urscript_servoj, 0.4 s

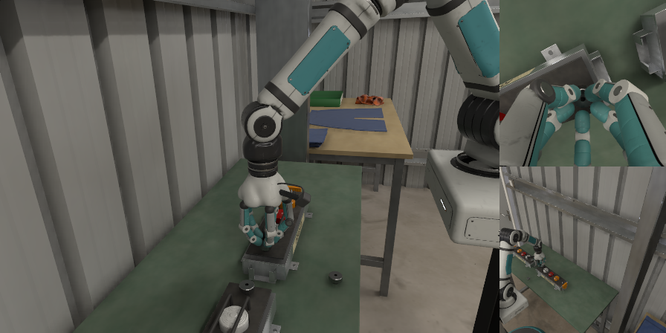R joints -25 27 110 0 44 15, 512 214 88, 0 -1 -100, 98 18 -1, 19, tips 0 -18 146, 17 -5 146, 10 14 147, -11 14 146, -17 -6 147. Torso joints 692. Base. Camera 338 824 490, 29 -89 -35, -95 -30 -4
servoj([-0.4415, 0.4654, 1.9158, -0.0027, 0.7649, 0.2575])
rq_move(224)
set_thumb([0.000, -0.018, 0.146])
set_index([0.017, -0.005, 0.146])
set_middle([0.010, 0.014, 0.147])
set_ring([-0.011, 0.014, 0.146])
set_little([-0.017, -0.006, 0.147])
set_torso([0.692])
set_base([0.000, 0.000, 0.0000])

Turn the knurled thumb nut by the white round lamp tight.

servoj([-0.4432, 0.4662, 1.9174, -0.0091, 0.7590, -0.5677])
rq_move(225)
set_thumb([0.000, -0.017, 0.146])
set_ring([-0.010, 0.014, 0.146])
